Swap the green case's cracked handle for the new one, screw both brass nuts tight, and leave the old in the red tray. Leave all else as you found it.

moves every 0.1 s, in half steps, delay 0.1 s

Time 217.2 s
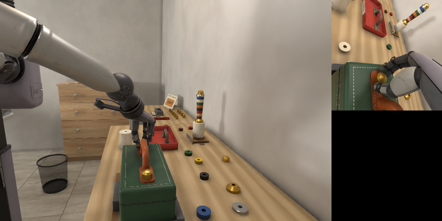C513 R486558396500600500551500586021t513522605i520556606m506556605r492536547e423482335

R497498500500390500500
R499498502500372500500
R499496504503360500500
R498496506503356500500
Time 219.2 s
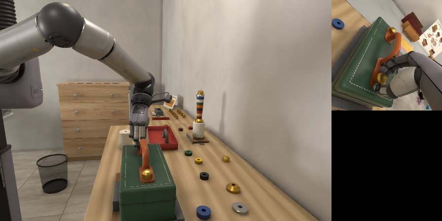C513 R486558396500600500493500400024t513521605i521559606m505558605r492534555e447480368

hold
R499498502
Rt500505500i499493500m500495500
hold
Rt500501500i500492499m500495500
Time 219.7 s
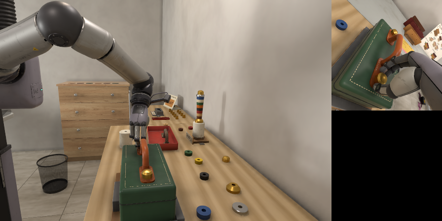C513 R486558396500600500494500400020t513522605i520555606m505556605r492534555e447480368

Rt500502500i500496499m500499500
Rt501511497i499493498m500496498
Rt502520494i498490497m500493497r500500498
R498498503500510500500t502518494i498491497
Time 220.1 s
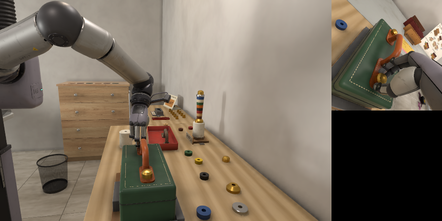C513 R486558396500600500494500400017t512523605i520553606m505553605r492534555e447480368

R499498502500552500500i498490497r500500497
R499498502500596500500
R499498502500628500500t502517495r500500498
R499498502499642502500t503519494i498489496m499493497r500500498
